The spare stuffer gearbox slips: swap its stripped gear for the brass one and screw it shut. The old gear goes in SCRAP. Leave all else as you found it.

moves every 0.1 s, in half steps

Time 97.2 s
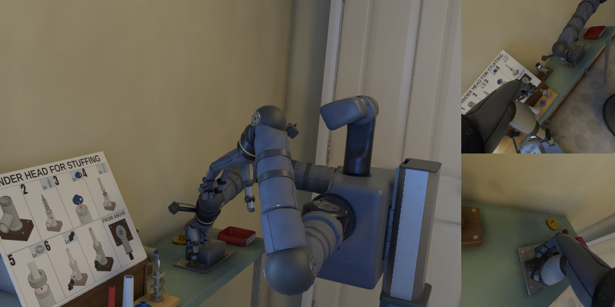C511 R482656661500600499460501592014t515527624i515567625m506543574r490540565l478539559e529598707 L507588570500600500571500430096t515512623i521394624m504394625r487393622l472396602e535600501

R503500501500402500500t501514496i502487496m500500497r500500497l501500497 Le500500500
R503498501500388500500t501511497i502490497
R501500502500386500500t500511497i501488497m500500497r500500497
R501498502498386501500t500513496i502487496m500500497r500500497l501500498
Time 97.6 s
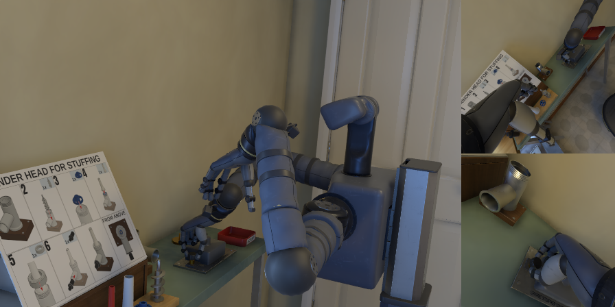C511 R482656661501600500406501533011t516529624i515565625m506543570r490540562l479539556e537593723 L507588570500600500572500430096t515512623i521394624m504394625r487393622l472396602e535600501

R501498502498390501500t500515496i502485496m500500497l501501498
R501498502499398503500t500517495i503483495m500500497r500500497l500501498
R501500502498408501500t500515496i502486496l500500498
R498500501498440501500t500506498i501494498m501500500r500500499l500499500e523498526
